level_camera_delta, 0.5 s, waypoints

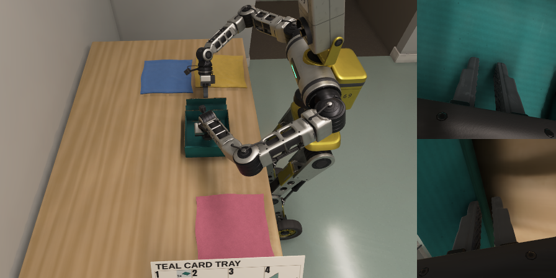R -13 1049 1052, 3 84 -54, -3 54 84, 14. L -6 1111 881, -2 94 35, 100 0 5, 20. Base. Camera 1128, 0 79 61, 100 0 0

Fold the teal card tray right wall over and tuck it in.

R500504474486500499540 L500513500500500500500 B500500500
